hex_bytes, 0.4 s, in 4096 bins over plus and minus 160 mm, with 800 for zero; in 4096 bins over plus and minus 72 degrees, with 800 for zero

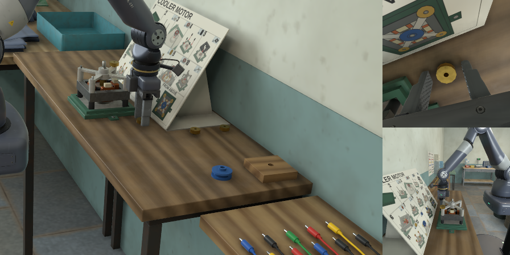R -67 605 1550, 0 100 0, 38 0 -92, 44. Camera 1442, 4 37 93, 99 -10 0

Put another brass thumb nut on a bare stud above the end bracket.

8008008008038047F4F44
